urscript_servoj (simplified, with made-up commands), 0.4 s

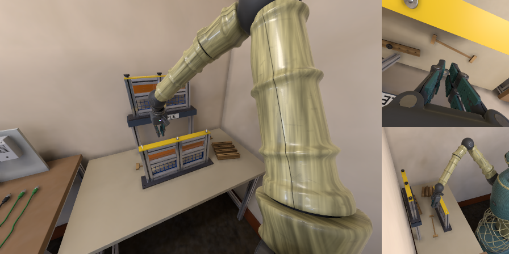R joints 150 17 15 106 139 38 38, 777 -220 272, 27 -2 -96, 8 100 0, 13. Torso joints 556. Base. Head -31 30. Camera 128 -46 679, 74 -45 -50, -51 -86 0
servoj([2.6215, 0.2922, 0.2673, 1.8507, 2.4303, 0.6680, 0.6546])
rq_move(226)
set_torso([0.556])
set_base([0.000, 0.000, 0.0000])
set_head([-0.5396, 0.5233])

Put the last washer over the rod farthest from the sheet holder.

servoj([2.6839, 0.2742, 0.4105, 1.9024, 2.3993, 0.7623, 0.8114])
rq_move(240)
set_torso([0.555])
set_base([0.000, 0.000, 0.0003])
